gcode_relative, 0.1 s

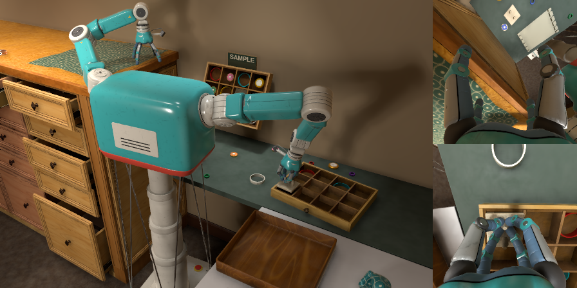R 239 -460 77, 5 24 -97, 52 -84 -18, 7, tips 0 -10 123, 10 0 123, 0 11 123, -11 0 123. L 386 289 461, 0 0 -100, 0 -100 0, 126, tips 0 73 123, 73 0 123, 0 -73 123, -73 0 123. Base. Camera -1083 -797 1021, 78 38 -50, 43 -90 -2

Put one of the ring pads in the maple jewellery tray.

T1 G91 G1 X-0.3 Y-0.6 Z-1.1 A0.0 B0.0 C0.0 S0.0
